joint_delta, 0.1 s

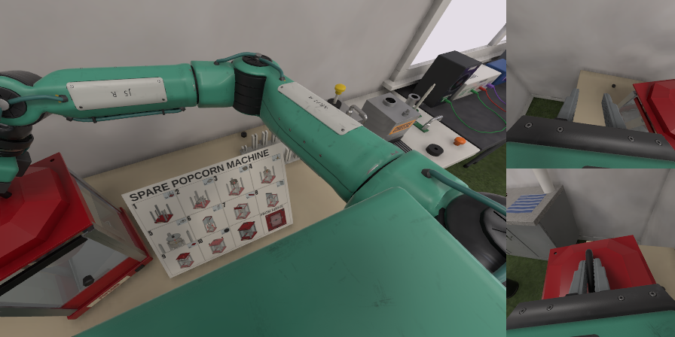R joints 88 -6 -81 83 -71 46 -27, 439 348 384, -26 79 -55, 95 32 0, 12. L joints 109 124 -79 118 -81 64 -6, 369 653 449, 82 0 -58, 0 -100 0, 40. Torso joints 635. Base. Head -24 54. Camera 120 -25 676, 54 -24 -81, -41 -91 0

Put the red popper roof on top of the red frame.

R497503499503499498499488 B500500500
